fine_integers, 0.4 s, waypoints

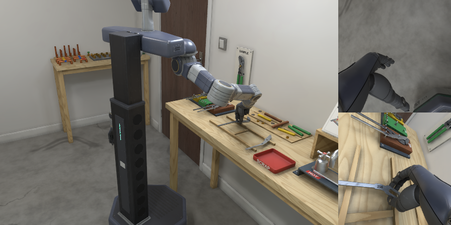R 358 -384 896, 0 0 -100, 65 76 0, 18, tips 15 30 124, 24 63 125, 6 63 125, -10 41 57, -21 40 52. L 107 468 496, -9 -47 -88, -15 -87 48, 96, tips 15 12 123, 21 -106 124, 4 -106 125, -13 -107 122, -28 -104 102. Base. Camera -947 -1185 1612, 63 66 -41, 72 -69 0
35815,-38416,89576,10931,29414,1,1773,1502,3045,12411,2394,6303,12538,639,6333,12492,-955,4070,5737,-2133,4047,5223,10744,46761,49624,26353,-2244,-705,9600,1506,1204,12307,2108,-10568,12423,399,-10621,12529,-1253,-10689,12155,-2813,-10438,10222,0,0,0

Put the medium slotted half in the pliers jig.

37781,-32002,94576,10802,29523,3,350,1693,4641,11938,2291,5577,12317,554,5741,12275,-1041,4141,5686,-2123,4113,5081,10757,46813,49553,26333,-2244,-699,9600,1506,1204,12307,2109,-10567,12423,399,-10621,12530,-1253,-10689,12155,-2813,-10437,10222,-27,-15,-2
